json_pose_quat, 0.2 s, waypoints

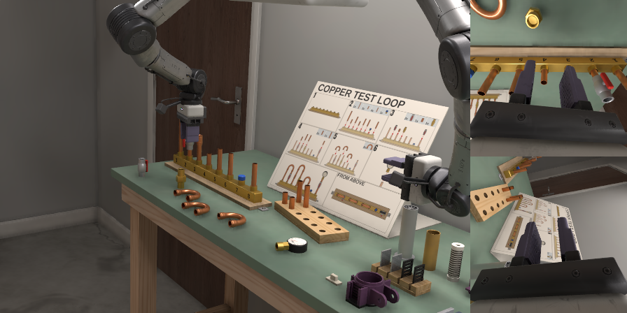R 104 -245 233, 0 100 -1, 0 1 100, 27. L 34 488 152, 0 0 -100, 18 98 0, 37. Base. Camera -902 -1077 586, 56 79 -26, 82 -57 5
{"right": {"position": [0.104, -0.245, 0.233], "rotation": [0.002, 0.000, -0.709, -0.705], "gripper": 0.027}, "left": {"position": [0.034, 0.488, 0.152], "rotation": [0.001, 0.089, 0.996, 0.001], "gripper": 0.037}, "base": [0.000, 0.000, 0.000]}

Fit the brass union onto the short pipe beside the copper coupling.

{"left": {"position": [0.006, 0.466, 0.126], "rotation": [0.001, 0.133, 0.991, 0.001]}}
